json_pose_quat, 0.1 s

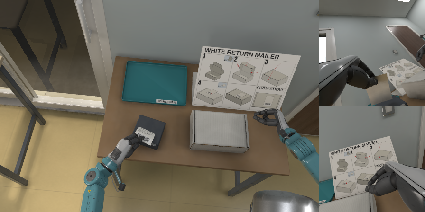R 579 -128 962, 30 76 -57, 93 -37 -1, 0, tips 15 40 125, 16 55 126, 6 44 74. L 412 333 962, 66 -60 -45, -50 10 -86, 0, tips 15 -43 124, 17 -53 126, 7 -43 67. Base. Camera 45 277 1997, 45 0 -89, 12 -99 6
{"right": {"position": [0.579, -0.128, 0.962], "rotation": [0.262, -0.734, -0.496, -0.382], "gripper": 0.000, "thumb": [0.015, 0.040, 0.125], "index": [0.016, 0.055, 0.126], "middle": [0.006, 0.044, 0.074]}, "left": {"position": [0.412, 0.333, 0.962], "rotation": [0.148, -0.444, 0.726, -0.504], "gripper": 0.000, "thumb": [0.015, -0.043, 0.124], "index": [0.017, -0.053, 0.126], "middle": [0.007, -0.043, 0.067]}, "base": [0.000, 0.000, 0.000]}

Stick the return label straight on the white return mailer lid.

{"right": {"rotation": [0.261, -0.734, -0.496, -0.382], "thumb": [0.015, 0.043, 0.124], "index": [0.017, 0.050, 0.126], "middle": [0.006, 0.044, 0.075]}, "left": {"position": [0.408, 0.333, 0.984], "rotation": [0.148, -0.443, 0.725, -0.506], "thumb": [0.016, -0.052, 0.121], "index": [0.018, -0.043, 0.122], "middle": [0.007, -0.043, 0.066]}}
